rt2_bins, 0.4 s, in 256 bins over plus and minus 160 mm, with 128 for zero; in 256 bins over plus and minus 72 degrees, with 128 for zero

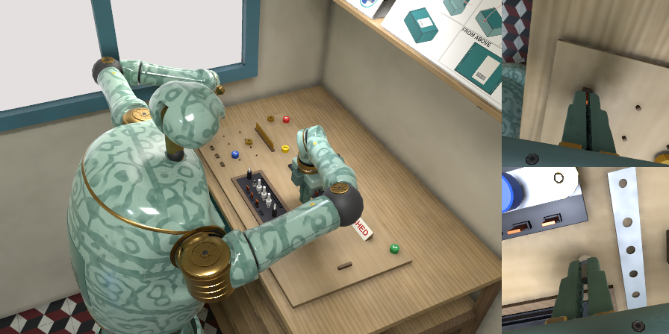R 513 50 47, 0 -1 -100, 1 -100 1, 7. L 366 454 33, 0 -1 -100, 100 2 0, 2. Base. Camera -89 -834 1080, 33 68 -65, 91 -41 2

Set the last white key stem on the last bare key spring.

0 105 161 158 128 128 128 255 128 128 128 128 128 128 255 128 128 128
